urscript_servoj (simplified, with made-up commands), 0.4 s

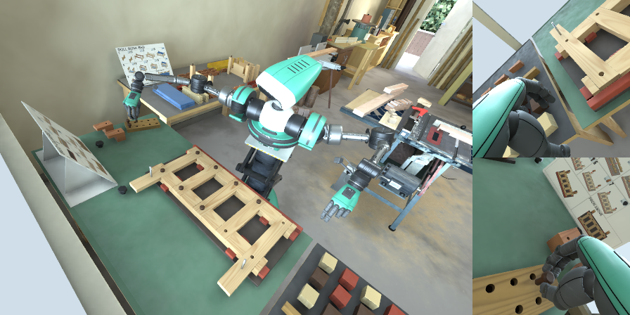R joints 100 98 -82 55 120 -75 -64, 375 -720 80, 0 -1 -100, 96 28 0, 13, tips 15 34 124, 24 63 125, 7 62 125, -10 43 56, -22 41 51. L joints 54 111 -31 116 110 -55 -3, 460 405 168, 2 1 -100, -96 28 -1, 67, tips 15 -6 124, 24 -88 125, 6 -88 125, -10 -40 66, -22 -39 60. Torso joints 162. Base. Camera 1159 236 849, -71 -27 -65, -47 87 16
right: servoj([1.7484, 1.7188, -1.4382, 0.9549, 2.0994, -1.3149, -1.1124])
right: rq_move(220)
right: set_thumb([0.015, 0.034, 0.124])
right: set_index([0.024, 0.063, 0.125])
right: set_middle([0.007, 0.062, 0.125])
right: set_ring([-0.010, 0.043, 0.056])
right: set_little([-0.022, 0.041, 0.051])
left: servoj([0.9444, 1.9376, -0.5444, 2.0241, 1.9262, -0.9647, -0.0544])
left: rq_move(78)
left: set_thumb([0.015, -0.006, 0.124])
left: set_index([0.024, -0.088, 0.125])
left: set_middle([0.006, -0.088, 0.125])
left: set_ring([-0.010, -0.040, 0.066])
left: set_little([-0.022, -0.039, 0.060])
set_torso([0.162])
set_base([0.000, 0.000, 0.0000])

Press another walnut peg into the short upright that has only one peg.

right: servoj([1.7981, 1.8330, -1.4656, 1.4080, 1.9981, -1.1794, -0.7830])
right: rq_move(255)
right: set_thumb([0.016, 0.045, 0.120])
right: set_index([0.023, 0.057, 0.123])
right: set_middle([0.006, 0.057, 0.123])
right: set_ring([-0.011, 0.043, 0.056])
right: set_little([-0.021, 0.041, 0.051])
left: servoj([0.9480, 1.9403, -0.5500, 2.0154, 1.9313, -0.9672, -0.0676])
left: rq_move(77)
left: set_little([-0.021, -0.039, 0.060])
